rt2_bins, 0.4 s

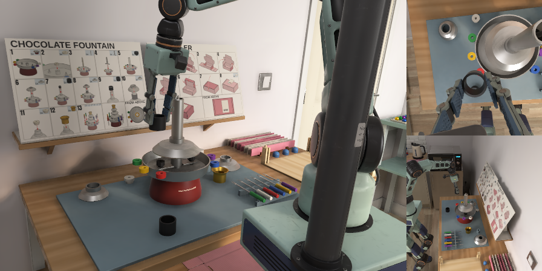R 447 227 1144, 18 8 -98, 34 -94 -1, 43. Base. Camera -390 497 1358, 86 -42 -29, -42 -90 5

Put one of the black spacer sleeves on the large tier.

0 173 85 185 128 128 108 192 128 128 128
